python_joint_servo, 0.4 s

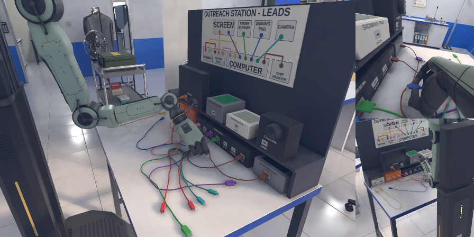R joints 13 5 96 -35 -74 95, 591 -230 35, 45 -4 -89, -13 -99 -2, 0, tips 21 42 128, 25 69 131, 8 53 80, -13 49 71. Torso joints 691. Camera 172 -937 566, 35 84 -42, 92 -39 -1
arm.servo_j([0.233, 0.095, 1.671, -0.603, -1.298, 1.655])
arm.gripper.move(0.000)
arm.move_thumb(0.021, 0.042, 0.128)
arm.move_index(0.025, 0.069, 0.131)
arm.move_middle(0.008, 0.053, 0.080)
arm.move_ring(-0.013, 0.049, 0.071)
torso.move(0.691)

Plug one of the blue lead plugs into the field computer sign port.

arm.servo_j([0.245, 0.184, 1.560, -0.520, -1.186, 1.520])
arm.move_thumb(0.025, 0.059, 0.119)
arm.move_index(0.028, 0.051, 0.120)
arm.move_middle(0.008, 0.054, 0.076)
arm.move_ring(-0.014, 0.052, 0.067)
